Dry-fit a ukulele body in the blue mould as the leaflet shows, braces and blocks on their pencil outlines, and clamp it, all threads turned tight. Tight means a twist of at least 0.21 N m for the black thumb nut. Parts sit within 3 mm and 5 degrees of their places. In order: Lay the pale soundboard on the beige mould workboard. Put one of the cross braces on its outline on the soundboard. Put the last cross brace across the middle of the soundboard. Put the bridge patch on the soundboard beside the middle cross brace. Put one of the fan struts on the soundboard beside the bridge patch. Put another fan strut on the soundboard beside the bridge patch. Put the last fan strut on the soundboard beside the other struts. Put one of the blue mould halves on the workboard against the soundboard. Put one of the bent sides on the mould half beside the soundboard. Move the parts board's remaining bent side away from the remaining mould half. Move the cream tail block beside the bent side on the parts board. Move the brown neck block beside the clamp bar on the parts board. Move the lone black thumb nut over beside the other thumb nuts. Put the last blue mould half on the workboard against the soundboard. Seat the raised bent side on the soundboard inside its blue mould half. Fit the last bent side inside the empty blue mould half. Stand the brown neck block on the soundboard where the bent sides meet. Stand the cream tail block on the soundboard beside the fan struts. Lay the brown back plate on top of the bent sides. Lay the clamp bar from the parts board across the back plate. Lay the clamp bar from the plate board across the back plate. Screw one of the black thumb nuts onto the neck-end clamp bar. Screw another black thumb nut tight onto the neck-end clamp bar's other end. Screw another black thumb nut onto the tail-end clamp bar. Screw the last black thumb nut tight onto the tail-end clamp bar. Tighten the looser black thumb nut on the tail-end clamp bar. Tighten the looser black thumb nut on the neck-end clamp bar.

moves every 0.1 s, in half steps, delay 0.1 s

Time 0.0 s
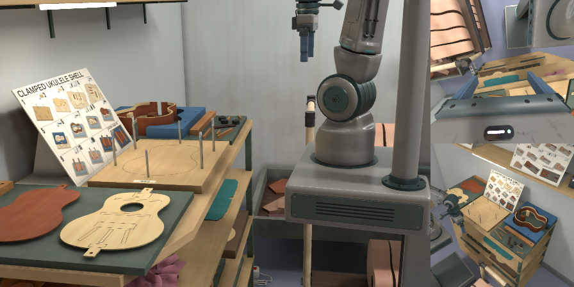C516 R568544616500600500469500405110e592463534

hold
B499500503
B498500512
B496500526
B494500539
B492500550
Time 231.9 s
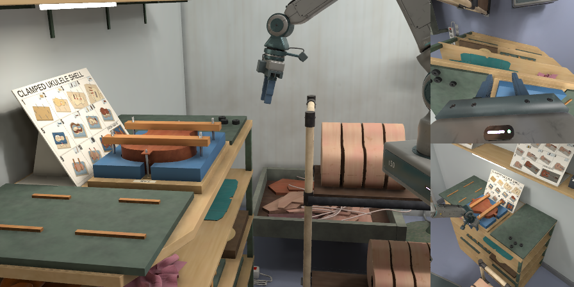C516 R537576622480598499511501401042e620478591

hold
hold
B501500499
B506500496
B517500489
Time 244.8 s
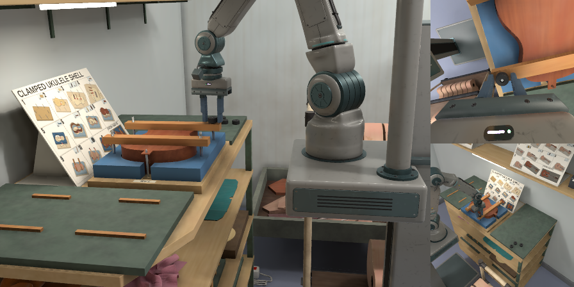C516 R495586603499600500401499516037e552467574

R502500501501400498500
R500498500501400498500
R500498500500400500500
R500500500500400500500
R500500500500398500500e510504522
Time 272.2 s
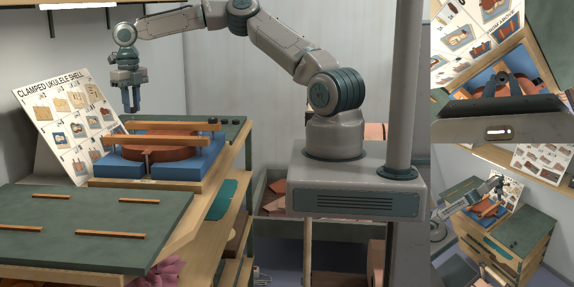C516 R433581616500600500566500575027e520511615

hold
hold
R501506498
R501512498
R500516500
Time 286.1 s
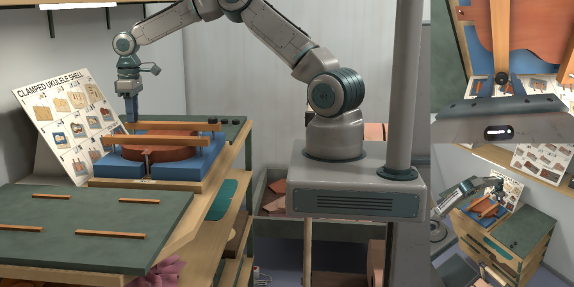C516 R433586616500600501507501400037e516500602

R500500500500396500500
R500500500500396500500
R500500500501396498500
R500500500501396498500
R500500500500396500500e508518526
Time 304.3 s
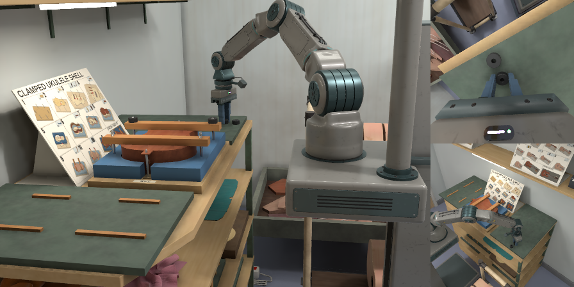C516 R506611697500600500445500416027e553513633

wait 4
R499480495500496500500
R499460486500490500500
R495452460500474500500e519456479
R492454433500454500500e526444471
R491454416500442500500e526438464
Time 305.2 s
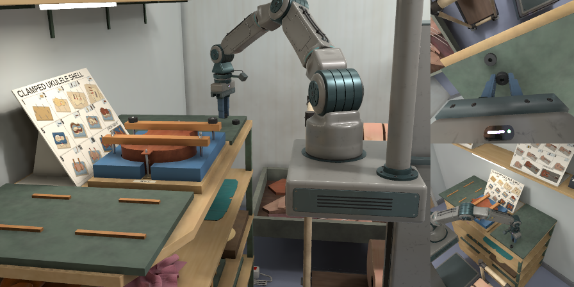C516 R505602688500600500463500407027e557504629

R487456407500436500500e525440461
R488460405498432499500
R488460405498432499500
R488460405498434499500
R488460405500434500500
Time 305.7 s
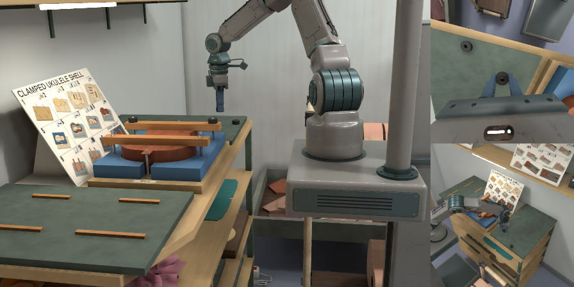C516 R501590663500600501525500403027e563489617

R487460407500432500500
R487460407498434499500e522466462
R488462405498434499500e521470464
R489466403498432499500e517472463
R487472402498430499500e513474466
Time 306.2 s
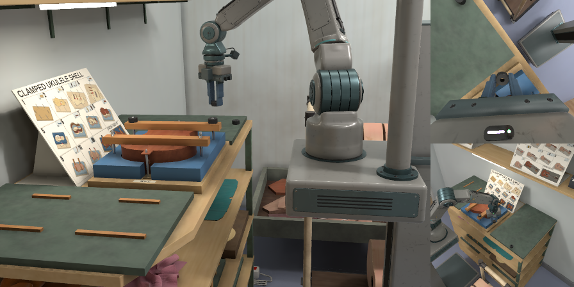C516 R497580637500600501578500438027e568479605

R487478402498430499500e510480471
R487486402500432500500e509484477
R487492402499432502500e506490482
R487496402497430501500
R487498402498430499500
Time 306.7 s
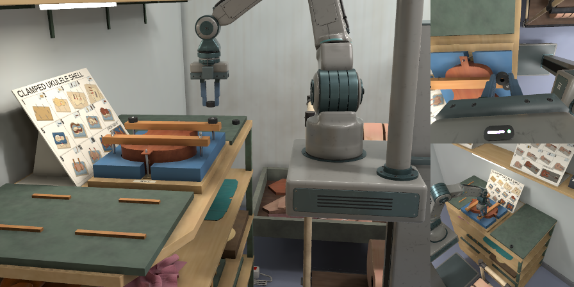C516 R494576612500600501600500493027e569475600

R487500402500432500500
R487500402500432500500
R487500402498430499500
R489500403498430499500
R489500403500432500500
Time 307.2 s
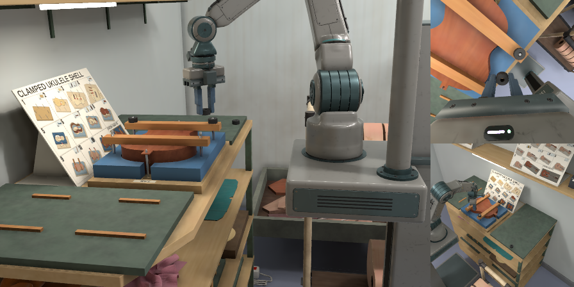C516 R490576583500600501578499562027e565475600

R487500407499434502500
R490504422497444501500
R493512440498458499500
R495520465500476500500
R497526485
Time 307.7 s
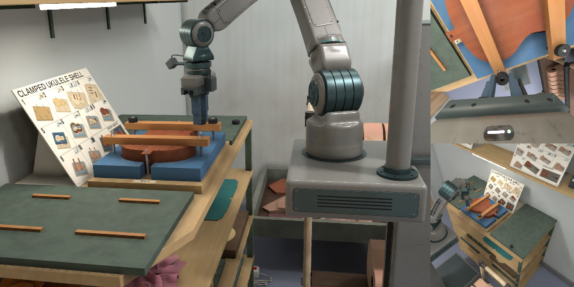C516 R487579564500600500543500590027e554478602

R501518498500498500500
hold
hold
hold
R500506500
R500512500
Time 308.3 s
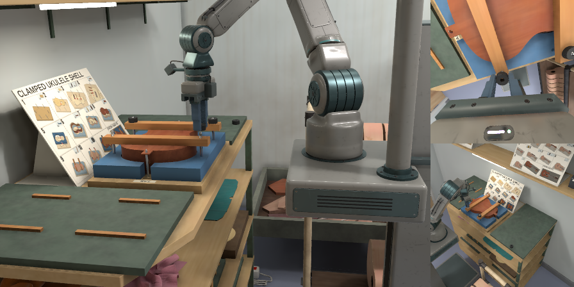C516 R487581564500600500542500591027e553479602

R500514500
R500514500
R500518500
R500518500
R500510500
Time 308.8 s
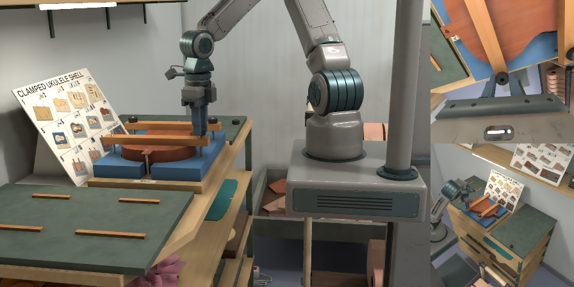C516 R487585564500600501542500591027e550480602

hold
hold
R501504498499546502500
R501504498499590502500
R501504498500606500500
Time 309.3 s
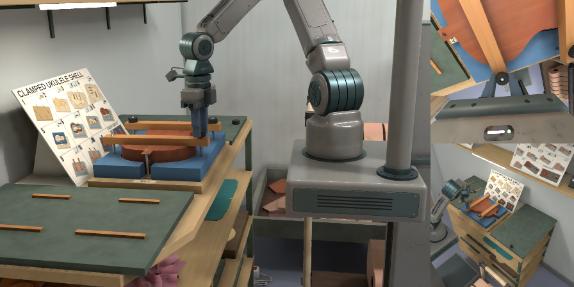C516 R487586564499600500562500579027e551476597

R501504498500606500500e499470442
R501504498500606500500
R501504498500608500500
R501504498500608500500
R501504498500608500500
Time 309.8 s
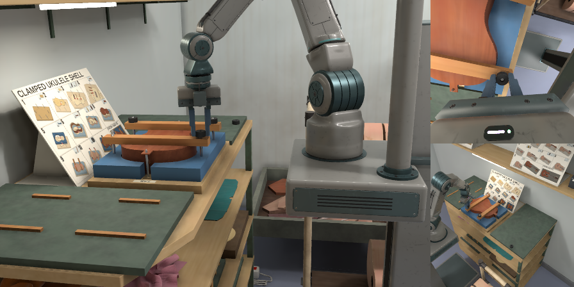C516 R487586564500600501600500490027e551469581

R501504498499608502500
R501504498499608502500
R501504498500608500500
R501504498500608500500e497496477
R501504498500608500500
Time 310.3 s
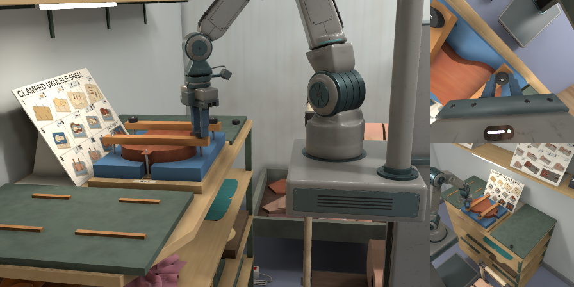C516 R487586564500600501545501411027e550466571

R501504498500608500500
R501504498499606502500
R501504498499606502500
R501504498500608500500
R501504498500608500500
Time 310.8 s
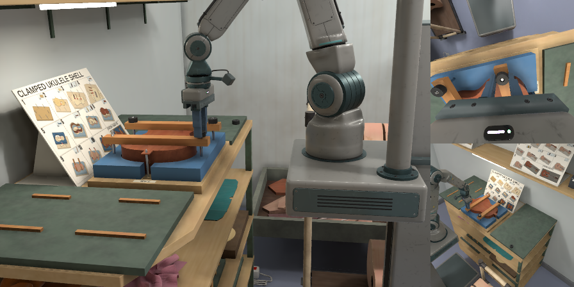C516 R487586564499600501449500414027e550466565

R501504498499608502500
R501504498499608502500
R501504498497608501500
R501504498497608501500
R501504498500608500500e498500496
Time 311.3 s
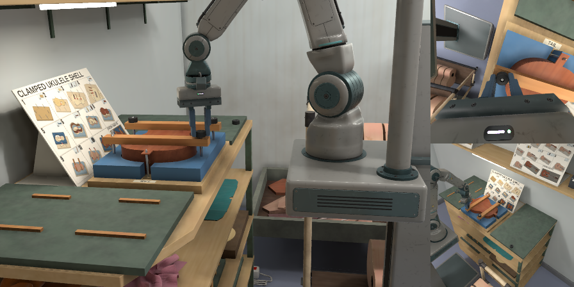C516 R487586564500600501401500488027e550465562

R501504498500606500500
R501504498499606502500
R501504498500608500500
R501504498500608500500
R501504498499600502510
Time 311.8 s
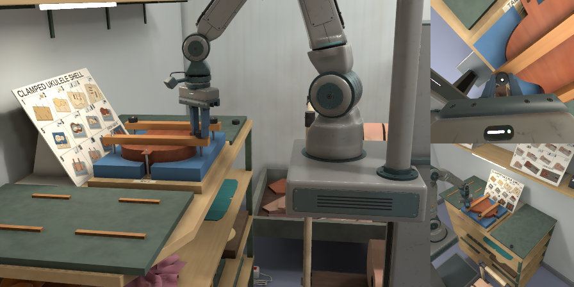C516 R487586564500600500445500584027e549465559

R501504498500564500500
hold
hold
hold
hold
R500500500500458500500
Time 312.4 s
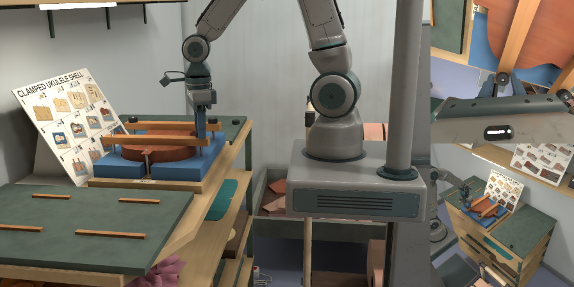C516 R487586564500600501480499598037e549465558

R500500500500416500500
R502500501500400500500
R502500501500400500500
R500500500500400500500e503500515
R500500500500398500500
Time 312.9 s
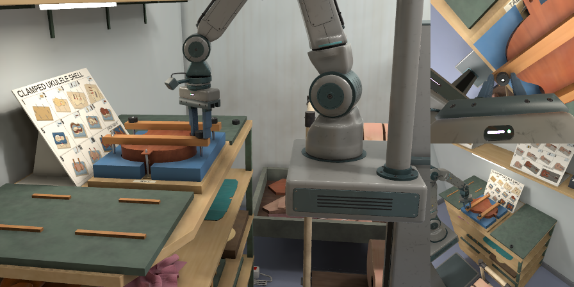C516 R487586564499600501416499555037e549465561

R499500502500398500500
R500500500500400500500
R500500500500400500500
R500500500501400498500
R500500500501400498500
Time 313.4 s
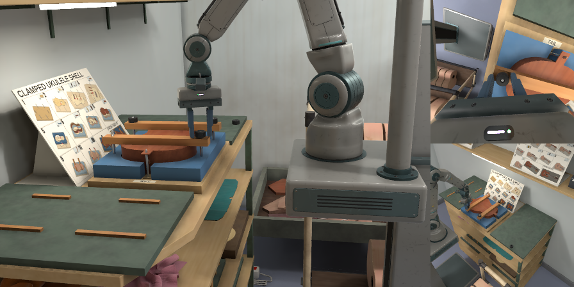C516 R487586564499600500407499463037e550465563

R500500500500400500500e501502519
R500500500500400500500
R500500500500398500500
R500500500501398498500
R500500500501400498500
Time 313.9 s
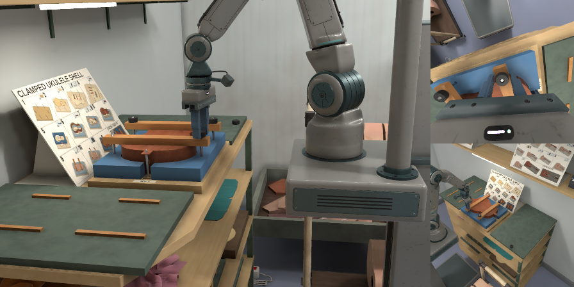C516 R487586564499600500477500403037e550466568

R500500500500400500500
R500500500500400500500e504506525
R500500500500400500500
R499500502500400500500
R500500500500400500500
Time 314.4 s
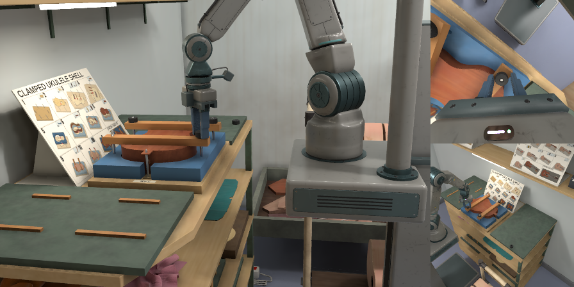C516 R487586564499600500566500425037e550467574

R501500498500400500500e501510538
R502500501500400500500
R501500503500400500500
R500500500503398499500e500520551
R498500499502406501500
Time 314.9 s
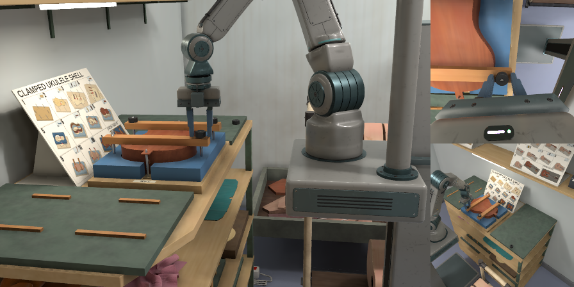C516 R487586564500600500599500511037e551471586

R500500500500444500500
R502500501500480500500
hold
hold
R500500500500502500486
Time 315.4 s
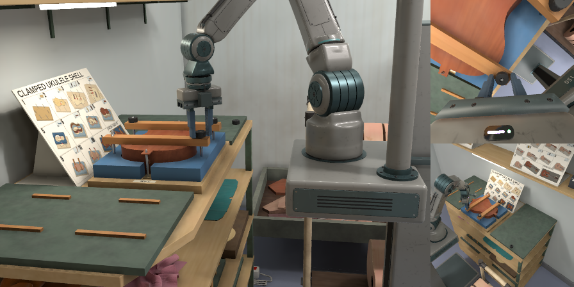C516 R487586564499600500589500546037e551473591

hold
hold
hold
R500500500500506500500
R500500500500542500500
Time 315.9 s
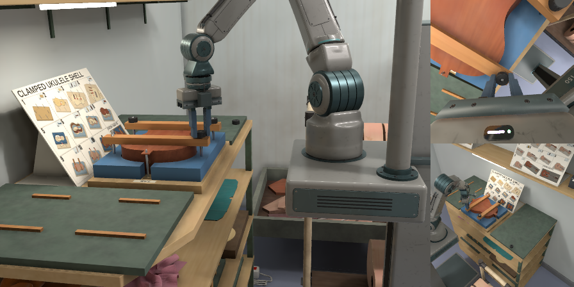C516 R487586564499600500590501544027e551473590

R500500500500582500500
R500500500500598500500
R500500500500600500500
R500500500500600500500
R500500500500600500500
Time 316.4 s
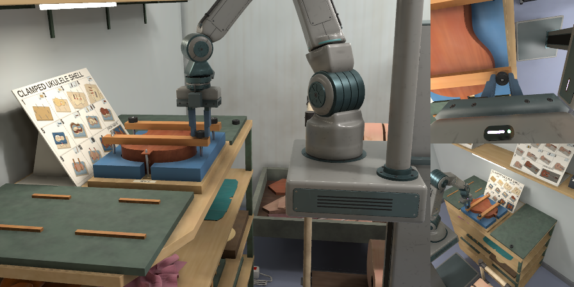C516 R487586564500600501591501459027e550468577

R501500498499600502500
R501500498499600502500e500492477
R501500498500600500500
R501500498498602499500
R501500498500600500500
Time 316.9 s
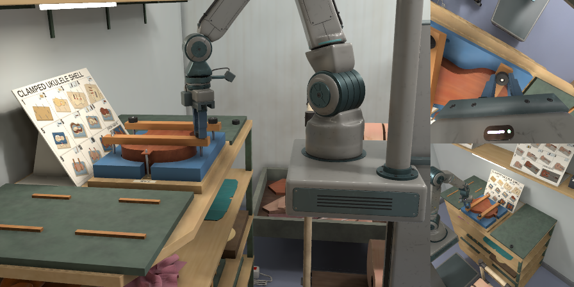C516 R487586564499600500519501402027e550466570

R501500498500600500500
R501500498497600501500
R501500498499600502500
R501500498500600500500
R501500498498602499500
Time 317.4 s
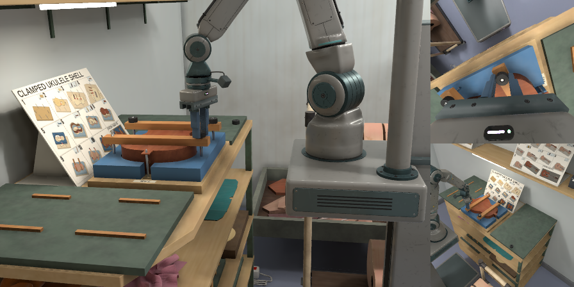C516 R487586564499600501431500428027e549465564

R501500498498600499500
R501500498500600500500
R501500498500600500500e503500495
R501498498499600502500
R501498498499600502500
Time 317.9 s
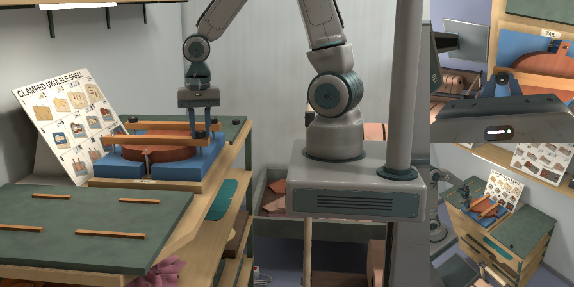C516 R487586564500600500401500515027e549465562

R501498498500602500500
R501498498500602500500
R501498498500600500500
R501498498499600502500
R501498498499594502510
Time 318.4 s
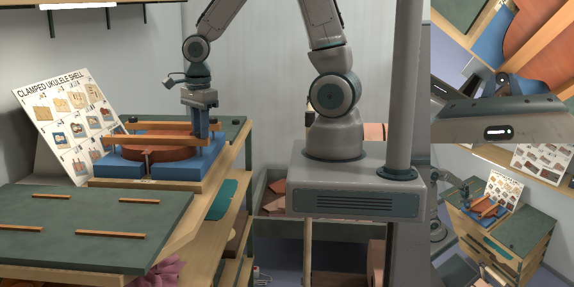C516 R487586564500600500456499590027e549465559

R501498498500558500500
hold
R499502502500502500500
hold
R500500500
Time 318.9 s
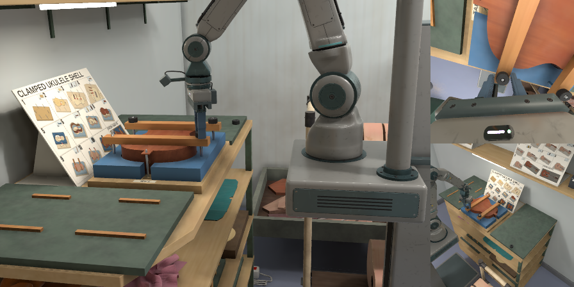C516 R487586564499600500480500598037e549465558

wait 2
R500500500500458500500
R500500500500416500500
R500500500500400500500
R500500500500398500500e501500514
R500500500500400500500
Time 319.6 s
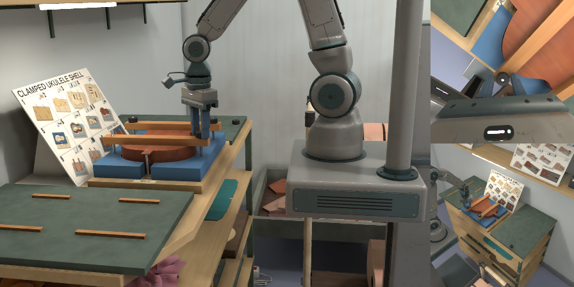C516 R487586564499600500428499570037e549465560

R501500503500400500500
R500500500500398500500
R500500500501400498500
R500500500501400498500
R500500500500400500500
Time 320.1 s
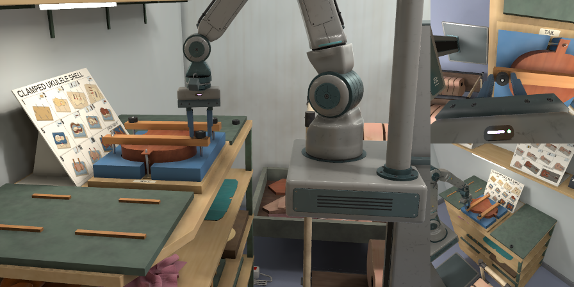C516 R487586564500600500402500481037e549465563

R500500500500400500500e503502518
R500500500500398500500
R500500500500398500500
R500498500500400500500
R500500500500400500500
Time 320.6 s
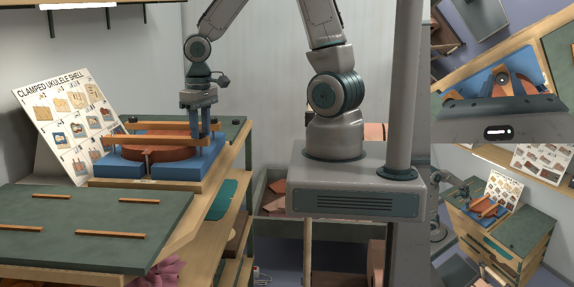C516 R487586564499600500459500409037e550466567

R502500501501400498500
R502500501501400498500e500504523
R500500500500400500500
R499500502500400500500
R500500500500400500500
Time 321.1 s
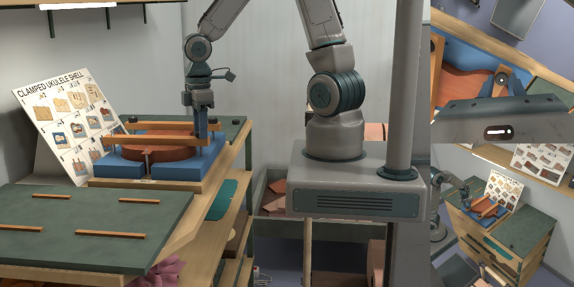C516 R487586564500600500551500414037e550467572

R500500500500400500500e502508533
R500500500500398500500
R500500500500398500500
R500500500500400500500
R500500500500400500500e500518551
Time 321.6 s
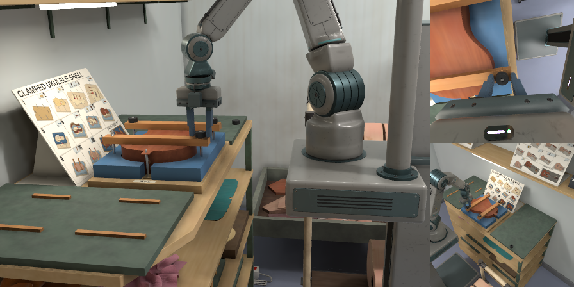C516 R487586564500600500600500493037e551470582

R500500500500408500500
R500500500500442500500
hold
hold
hold
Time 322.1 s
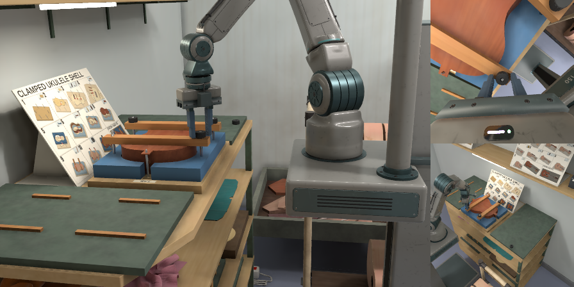C516 R487586564500600500589500545037e551473589

R499500502500500500486
R500500500
hold
hold
R500500500500508500500
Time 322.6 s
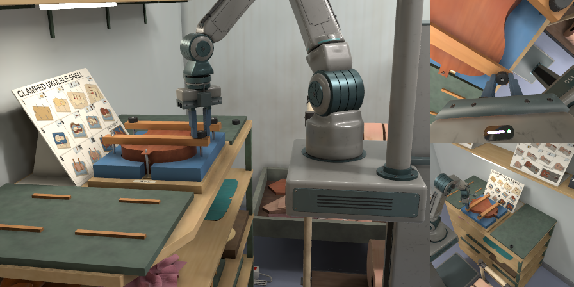C516 R487586564500600500589500545026e551473589

R500500500500544500500
R500500500500580500500
R500500500500598500500
R500500500500600500500
R500500500500600500500e500488461
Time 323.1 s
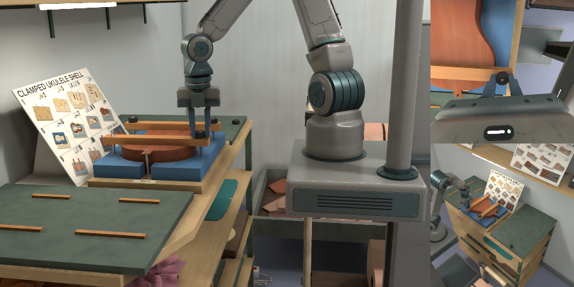C516 R487586564500600500597500477026e550469579

R500500500500600500500
R500500500500600500500
R501500498500600500500
R501500498500600500500
R503500499500600500500
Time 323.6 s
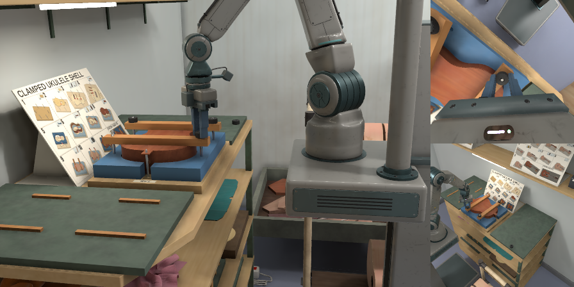C516 R487586564499600500537500407026e550466570

R503500499500600500500
R503500499500602500500e498498487
R501500498500602500500
R501500498500600500500
R501500498500600500500
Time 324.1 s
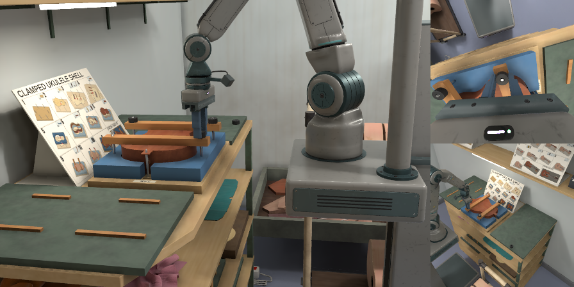C516 R487586564499600501445500416026e550466565

R501500498500600500500
R501500498500600500500
R501500498499600502500
R501500498499600502500
R501498498499600502500
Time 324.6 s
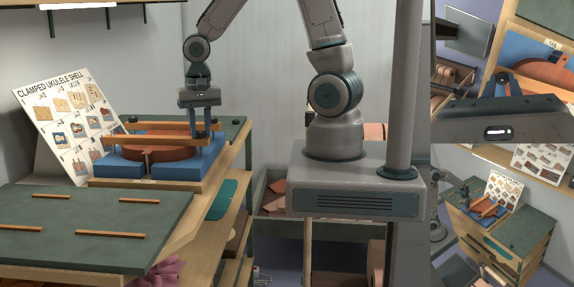C516 R487586564500600501400500496027e549465562

R501498498499600502500
R501498498499600502500
R501498498499602502500
R501498498500602500500e501500498
R501498498500600500500
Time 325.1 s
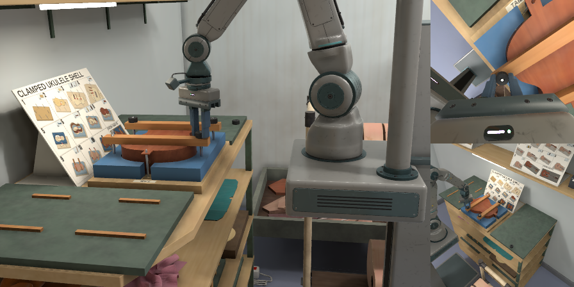C516 R487586564500600501440499580026e549465560

R501498498499592502510
R501498498500558500500
R500500500500520500500
hold
hold
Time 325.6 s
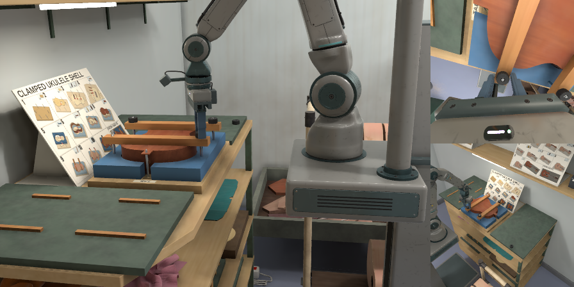C516 R487586564499600500480499598036e549465559

R500500500500500500500
hold
hold
R500498500500458500500
R500498500500414500500
R500500500500400500500
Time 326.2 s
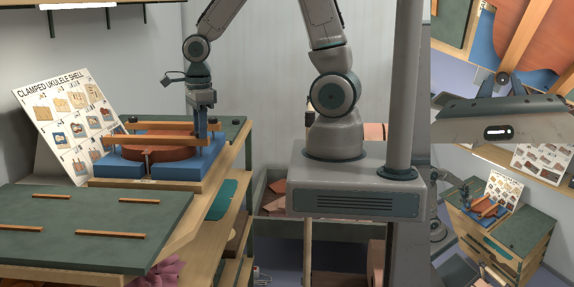C516 R487586564499600500451499587036e549465559

R500502500500400500500
R500500500500400500500
R502500501501398498500
R500500500501398498500
R500500500500400500500e503502515
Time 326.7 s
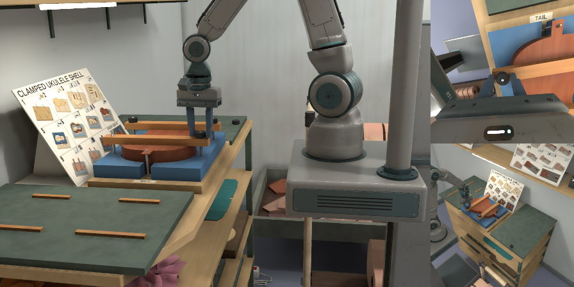C516 R487586564500600501400500510036e549465561

R500500500500400500500
R502500501500400500500
R500500500500400500500
R500500500500400500500
R500500500501398498500
